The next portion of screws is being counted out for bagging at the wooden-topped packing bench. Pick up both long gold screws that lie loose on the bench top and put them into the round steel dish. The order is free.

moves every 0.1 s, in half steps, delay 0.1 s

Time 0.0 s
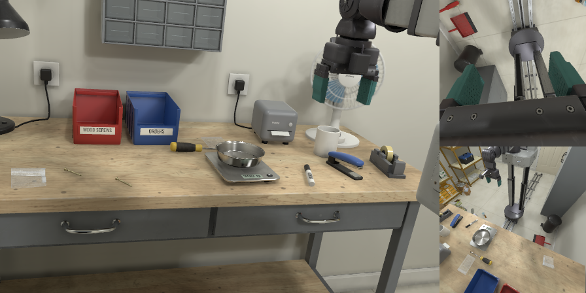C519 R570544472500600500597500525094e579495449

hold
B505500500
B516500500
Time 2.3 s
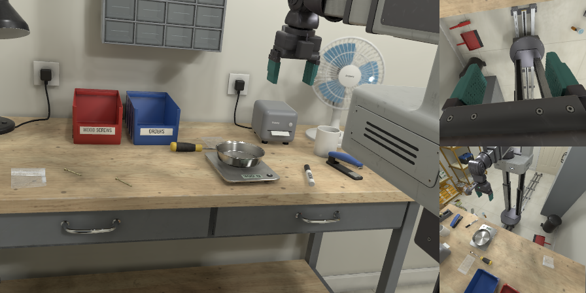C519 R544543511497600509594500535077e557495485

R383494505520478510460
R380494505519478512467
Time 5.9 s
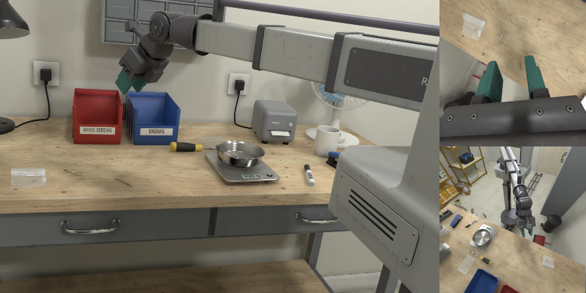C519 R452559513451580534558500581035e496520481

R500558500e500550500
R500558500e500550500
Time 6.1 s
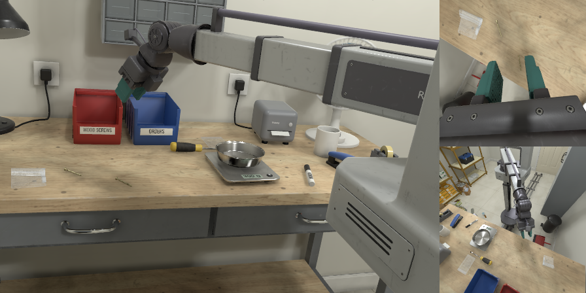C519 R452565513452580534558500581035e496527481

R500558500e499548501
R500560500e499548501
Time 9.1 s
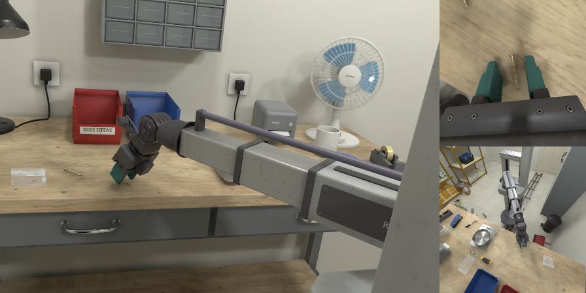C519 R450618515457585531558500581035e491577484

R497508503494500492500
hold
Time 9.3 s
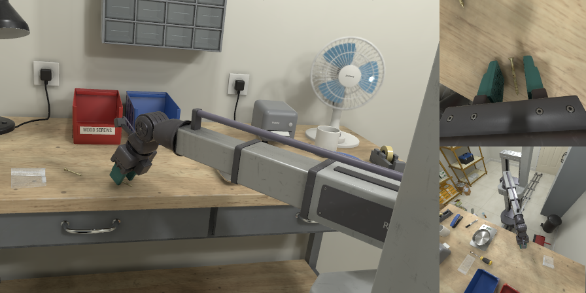C519 R450619515459586530558500581027e490577485

hold
R500500500
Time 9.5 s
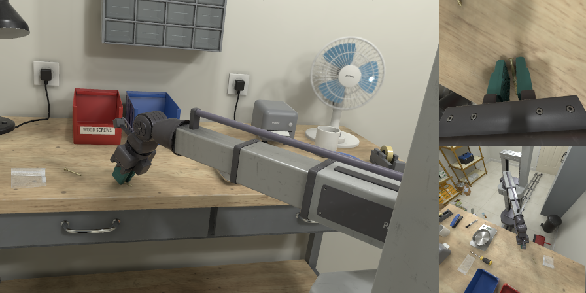C519 R450619515460587529558500581009e489577486

hold
hold
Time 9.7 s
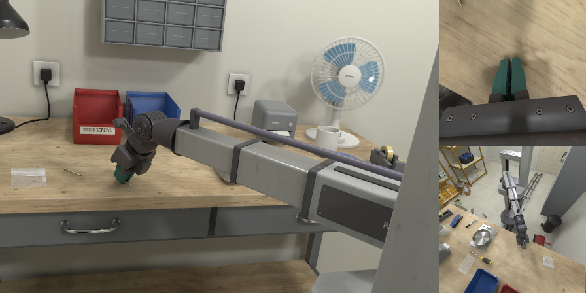C519 R450619515460587529558500581003e489577486

hold
R500490500e500490500
R500474500e500474500
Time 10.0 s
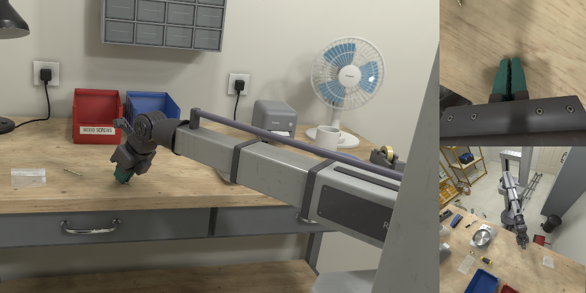C519 R450619515460587529558500581003e489576486

R500456500e500460500
R500444500e503452497
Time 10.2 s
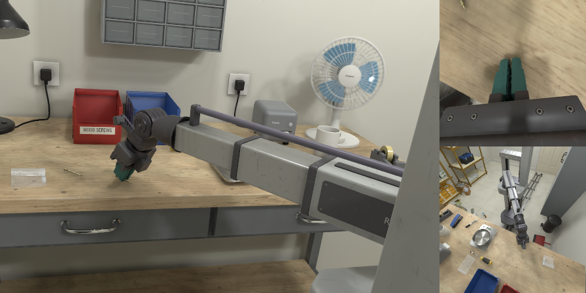C519 R450615515460587529558500581003e489572486

R500438500e506450497
R500438500e504450498
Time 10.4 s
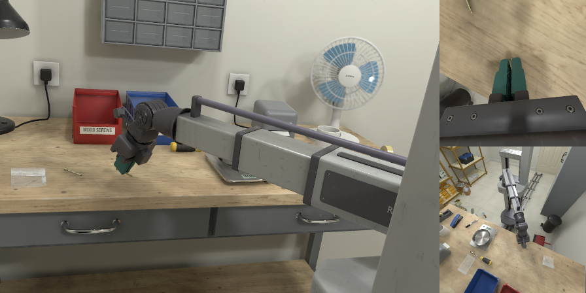C519 R450611515459587529558500581003e490570486

R500442500e501452499
R500454500e494452503
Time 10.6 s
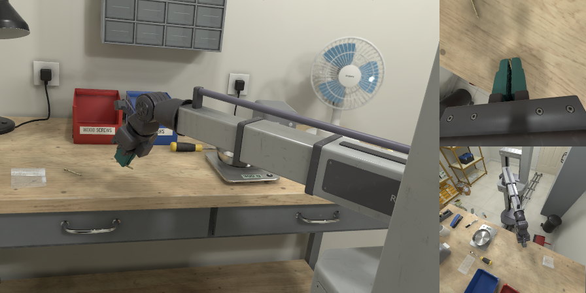C519 R450606515459586530558500581003e490565486

R500472500e494468503
hold
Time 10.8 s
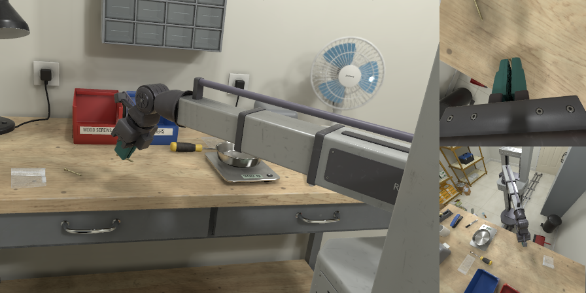C519 R450601515460587529558500581003e489558486

hold
R525502514500504500500
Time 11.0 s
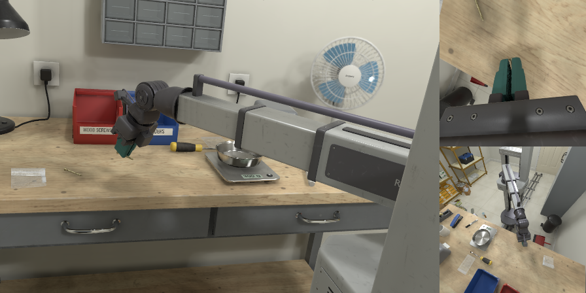C519 R450601515460587529558500581003e489558486

R553500531500508500500
R580498548500514503500
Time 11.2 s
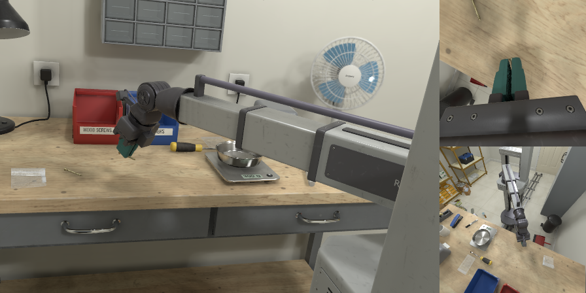C519 R454601518461587530560500580003e493558488

R594498557501518501500
R601498561501518501500
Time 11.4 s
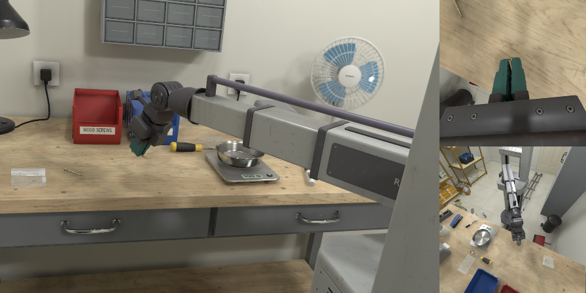C519 R461601522461587531563500578003e497558489

R601498561501518501500
R602498563501518501500
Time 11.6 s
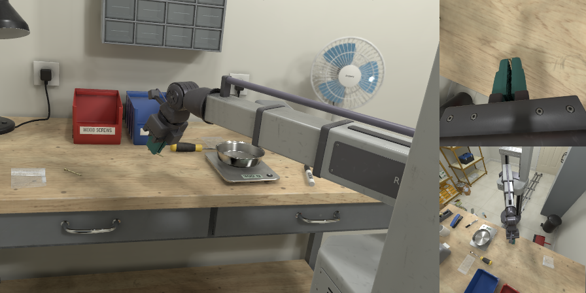C519 R474600529463586535569501573003e509558495

R601498561503520500500
R601498561503520500500
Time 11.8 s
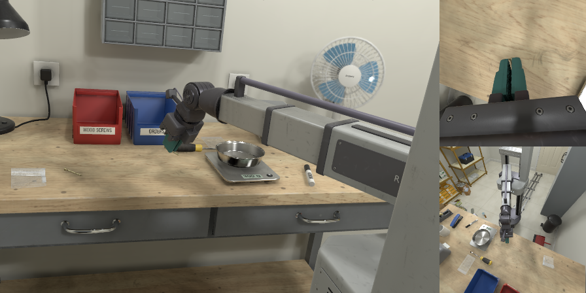C519 R481600534464586536572501569003e513558497

R601498561501520501500
R602498563501518501500
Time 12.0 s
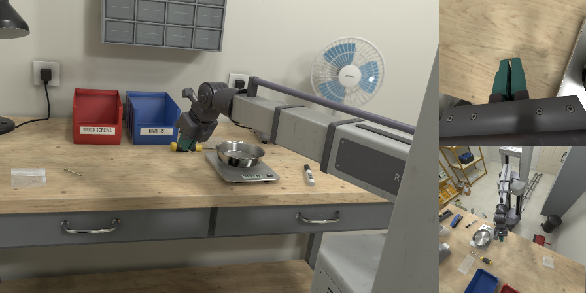C519 R491600540467586540577500564003e521558500

R602498563503518500500
R601498561501518499500
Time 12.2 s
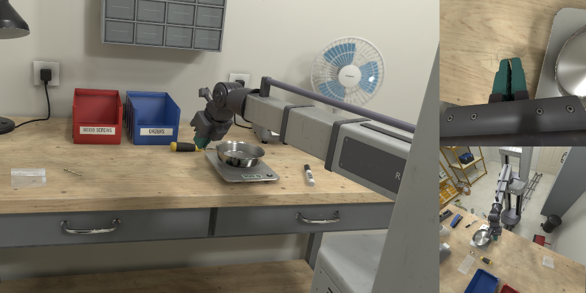C519 R501600546468585542580501560003e529558504

R601498561501520499500
R601498561501520501500
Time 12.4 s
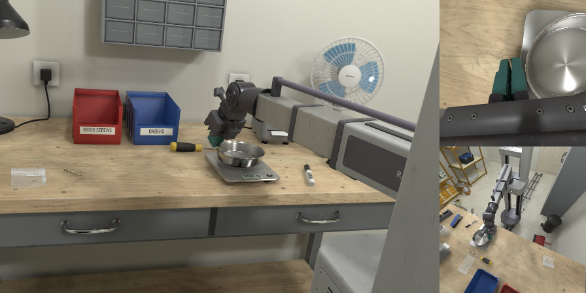C519 R514600554472585545585500553003e540558510

R598498559501518501500
R582500550503514500500
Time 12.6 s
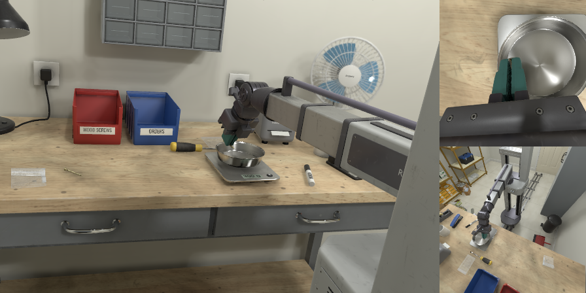C519 R521599558474585546587501549003e544558512

R561500536503510500500
R532500521501506499500
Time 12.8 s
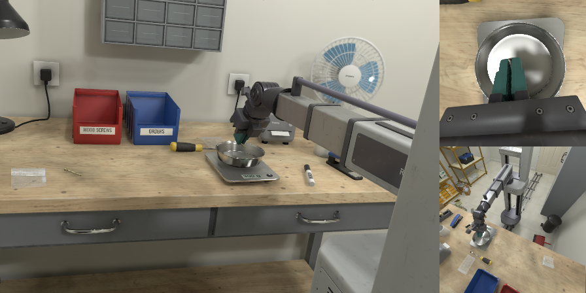C519 R529599563476584548589500545003e550558516

R512498508500504500500
hold
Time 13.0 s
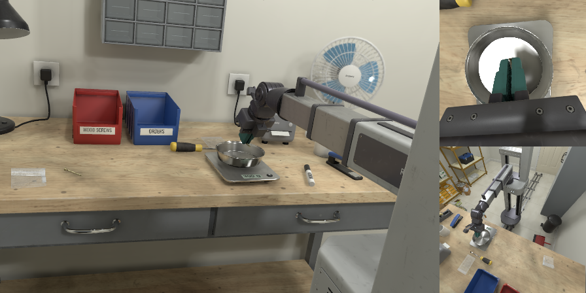C519 R532599565477584549590500543003e553558518

hold
hold
R500506500
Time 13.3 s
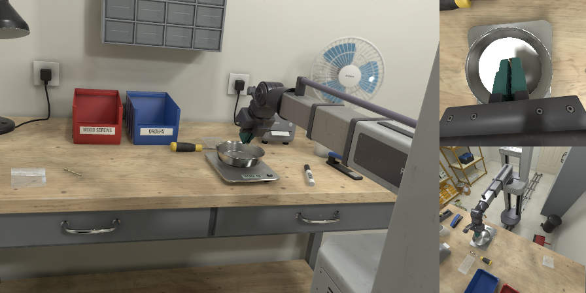C519 R532599565477584549590500543003e553558518

R500520500e500520500
R500536500e500536500
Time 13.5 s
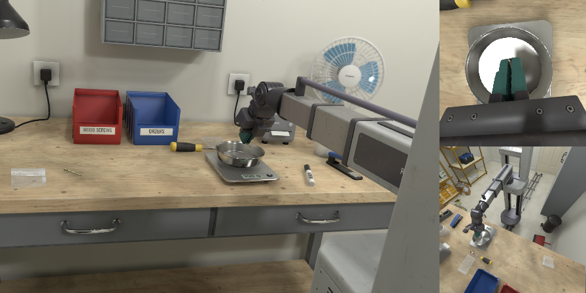C519 R532600565477584549590500543003e553560518

R500544500e500544500
R500542500e500542500
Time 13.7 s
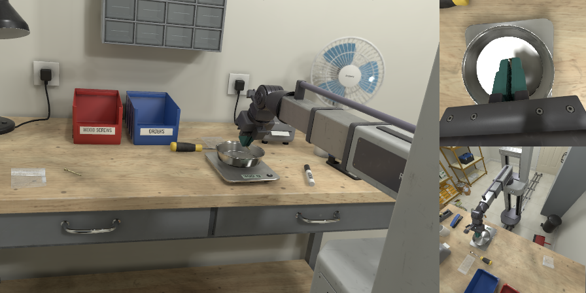C519 R532604565477584549590500543003e553564518

R500528500e500528500
hold
